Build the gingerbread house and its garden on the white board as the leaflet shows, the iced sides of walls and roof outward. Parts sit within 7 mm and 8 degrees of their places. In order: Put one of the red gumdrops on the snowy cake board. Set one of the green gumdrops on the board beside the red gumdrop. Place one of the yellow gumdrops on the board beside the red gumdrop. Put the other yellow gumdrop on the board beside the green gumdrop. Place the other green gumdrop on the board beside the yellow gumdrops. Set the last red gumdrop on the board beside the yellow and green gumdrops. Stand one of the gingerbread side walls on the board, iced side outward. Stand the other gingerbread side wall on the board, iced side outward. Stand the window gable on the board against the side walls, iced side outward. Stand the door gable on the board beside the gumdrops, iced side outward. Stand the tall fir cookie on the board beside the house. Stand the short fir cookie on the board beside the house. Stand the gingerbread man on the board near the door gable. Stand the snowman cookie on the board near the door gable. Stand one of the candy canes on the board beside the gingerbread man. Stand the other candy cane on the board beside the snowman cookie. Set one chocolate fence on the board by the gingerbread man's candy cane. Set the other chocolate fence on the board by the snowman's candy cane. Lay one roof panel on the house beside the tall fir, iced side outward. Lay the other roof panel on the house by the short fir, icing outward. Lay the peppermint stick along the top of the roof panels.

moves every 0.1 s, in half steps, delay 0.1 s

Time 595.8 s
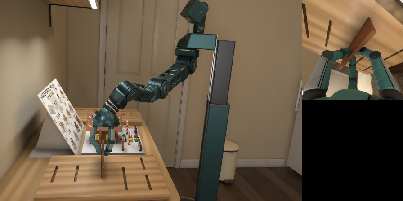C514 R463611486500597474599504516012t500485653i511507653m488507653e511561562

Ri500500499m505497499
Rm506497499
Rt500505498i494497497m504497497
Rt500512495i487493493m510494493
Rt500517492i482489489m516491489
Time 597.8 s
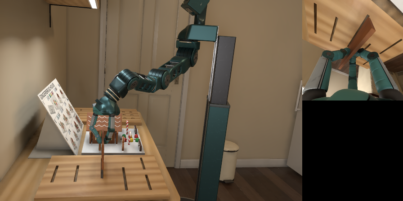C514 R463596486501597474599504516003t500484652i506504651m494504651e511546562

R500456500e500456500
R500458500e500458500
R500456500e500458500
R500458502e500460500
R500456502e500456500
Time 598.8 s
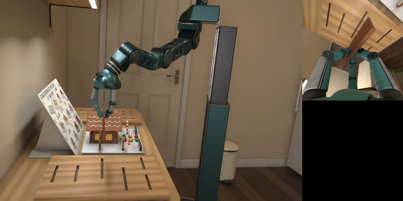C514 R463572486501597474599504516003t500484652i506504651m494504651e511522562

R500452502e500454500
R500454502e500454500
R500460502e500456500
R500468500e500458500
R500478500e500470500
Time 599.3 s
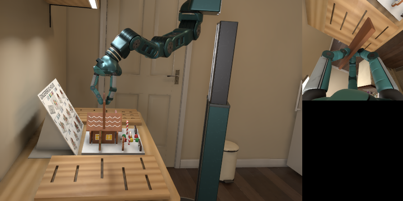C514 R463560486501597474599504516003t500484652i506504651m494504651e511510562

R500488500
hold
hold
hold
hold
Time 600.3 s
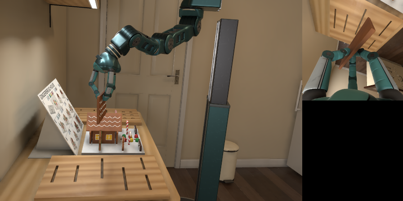C514 R459560489494595469599503490003t500484652i506504651m494504651e512511563

R476512526485560501500
R476510526485560501500
R478510528485560503500
R480512531483560505500
R482510531483558505500
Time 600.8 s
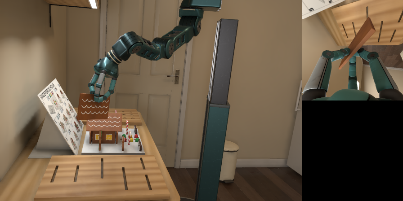C514 R452563496472589464578499438003t500484652i506504651m494504651e513516564

R483510533483558503500
R485510536483560505500
R484510538482560507500
R484508538480558506500
R486508540480558506500m515491490
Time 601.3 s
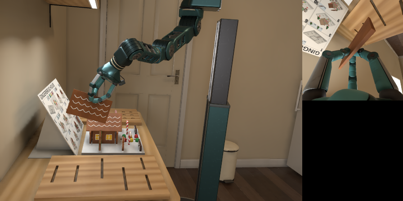C514 R447566506449581471534488407003t500484652i506504651m494504651e513517564

R487508542480560506500
R487506544480560506500
R487504544480558506500
R489506545480558506500
R491506547480558506500
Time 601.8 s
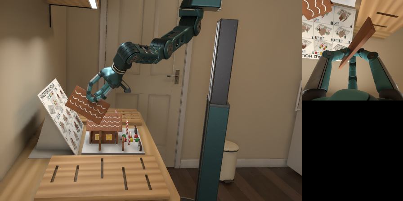C514 R443568518433574490481470406003t500484652i506504651m494504651e511515565

R490504549482558509500
R490504549482558509500
R491502547480560508500
R492504549480560506500
R492502549480558506500
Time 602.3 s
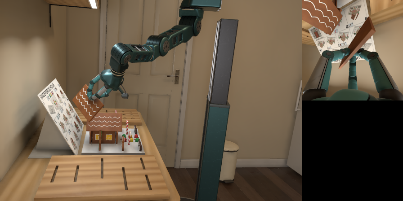C514 R440569532430569516439453437003t500484652i506504651m494504651e506512566

R492502549480558508500
R493502547482558507500
R493502547482558507500
R495500546482560507500
R497504546485560505500
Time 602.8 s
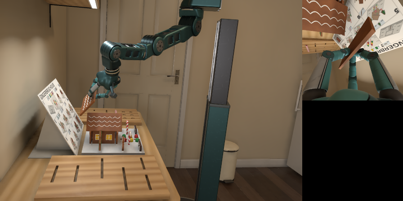C514 R439570546442570541420441487003t500484652i506504651m494504651e500513571

R497504546485560503500
R499504545483560503500
R502508543483560503500
R506514540485560501500m516491488
R511518537486560499500
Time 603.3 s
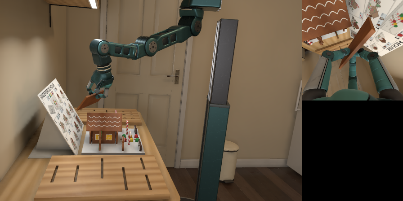C514 R440573558469576557430441541003t500484652i506504651m494504651e493515579

R514520533486560499500
R516524532484560497500
R519526528484558497500
R520530524484556497500
R518532520487552495500
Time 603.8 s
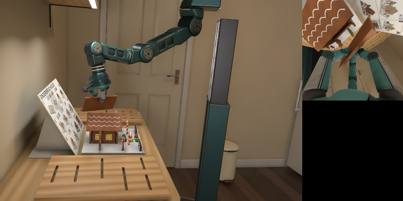C514 R445580566503585553463452579003t500484652i506504651m494504651e490526589

R516528513487544495500
R513522509489534496500
R509516504492524498500
R505510503496514499500
R502504500
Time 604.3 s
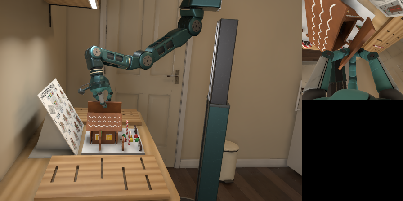C514 R449586568519589542487460591003t500484652i506504651m494504651e491533596

hold
R500500500500500500500
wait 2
R502502500
R502506500
R502510498500498502500
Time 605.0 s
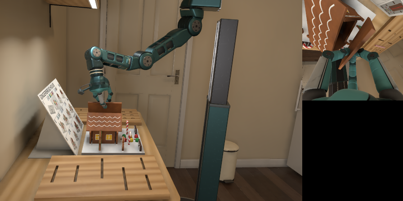C514 R449586568520589541487460591003t500484652i506504651m494504651e491533596

R502510498
R500510500500498502500
R500510500
R500510500
R500510500
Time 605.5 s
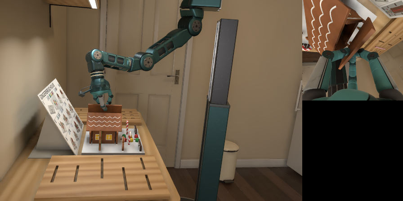C514 R449589568518589541487461591003t500484652i506504651m494504651e492534596

R500510500
R500508500
R500506500
R500506502
hold
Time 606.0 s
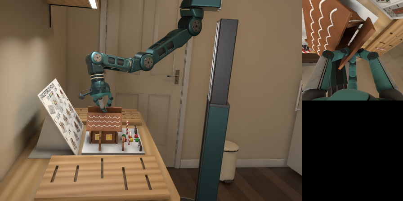C514 R449592568518589541487460591003t500484652i506504651m494504651e492534596

R500502502
hold
hold
hold
Rt500508496i492495495m508495495
Rt500501500i499500500m501500500
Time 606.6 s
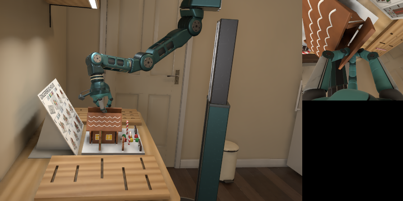C514 R449592568518589541487461591003t500484652i506504651m494504651e492534596

Rt500499500i501500500m499500500
Rt500499500i501501500m499501500
Rt500499499i502501499m498501499
Rt500498499i502501499m498501499
Rt500496499i508505500m492505500
Ri507504502m492504501
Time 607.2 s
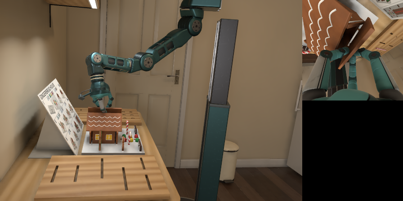C514 R449592568518589541487461591013t500479652i510506650m490506651e492534596

Ri506503502
hold
Rm499501501
Rt500501500i501501500
R502498498
R501496494
R502494490
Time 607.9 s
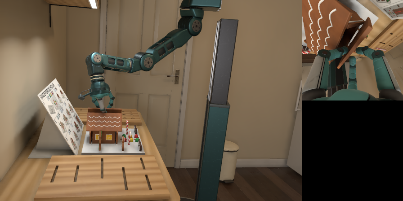C514 R449592568518589541487461591024t500478652i516509652m483510653e492534596

R502494490
R502494492
R502494492
R502494492
R500494490
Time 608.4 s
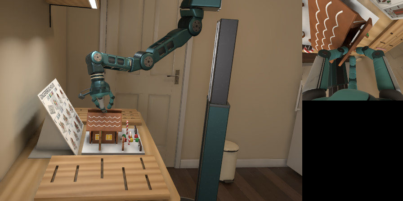C514 R450591565518589541487460591024t500478652i517510652m483510653e492533594

R500494490
R502494490
R502494492
R502494492
R502494492
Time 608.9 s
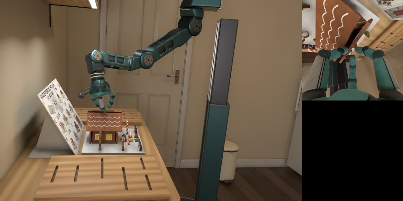C514 R450589563518589541487460591024t500478652i517510652m483510653e491531593

R501492494
R501490496t500501500
R501488496t500502500
R501490496t500502500
R500494498
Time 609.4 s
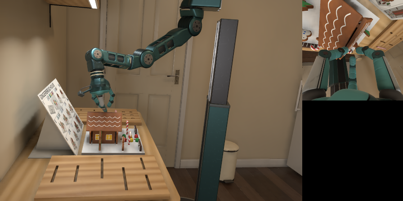C514 R450587561518589541487461591023t500479652i517510652m483510653e491530592

hold
hold
R500486500
R500474498
R500476498
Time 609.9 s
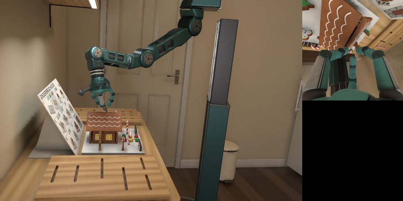C514 R450584561518589541487461591022t500480652i517510652m483510653e491529592

R500482498
R500490498
hold
hold
hold
